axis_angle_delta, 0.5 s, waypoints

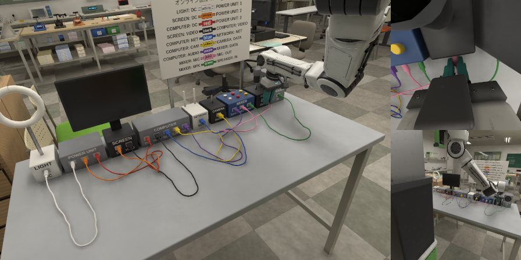R 830 -317 848, 19 1 -98, 0 -100 -1, 12. Base. Camera 38 461 1371, 76 -37 -53, -48 -88 -7

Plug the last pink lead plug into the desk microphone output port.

position: -0.2 0.0 -0.3; rotation: -0.24 -0.97 0.00 1.5; gripper: 0.0
base: 0.0 0.0 0.0
